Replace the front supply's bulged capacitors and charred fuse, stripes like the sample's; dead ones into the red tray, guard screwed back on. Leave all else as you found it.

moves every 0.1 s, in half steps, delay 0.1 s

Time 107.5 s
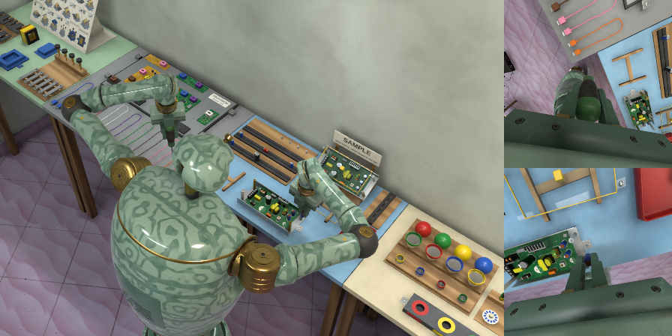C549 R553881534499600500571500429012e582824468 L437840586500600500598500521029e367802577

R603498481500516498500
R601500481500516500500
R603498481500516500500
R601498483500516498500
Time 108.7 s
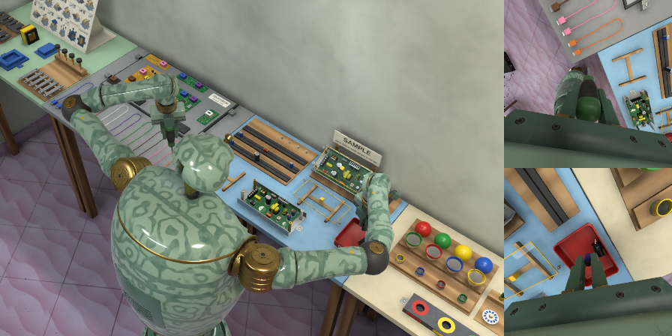C549 R601885525500600500551500414011e586822455 L437840586500600500598500521029e367802577

hold
R498512500e498514500
R498524498
R498534498500502500500
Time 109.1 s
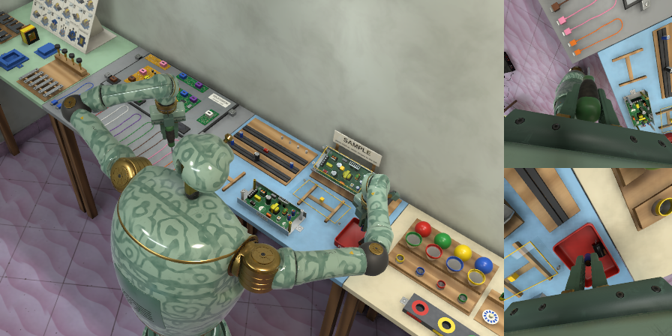C549 R601887525500600500551500414011e586823455 L437840586500600500598500521029e367802577

R500536500
R500534498
R500526498502500500510
R500514500502500500505
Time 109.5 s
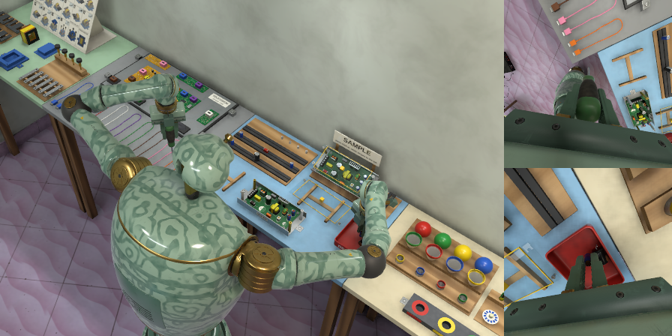C549 R601895525500600500550500413011e585827455 L437840586500600500598500521029e367802577

R500504500500500500500
hold
hold
hold
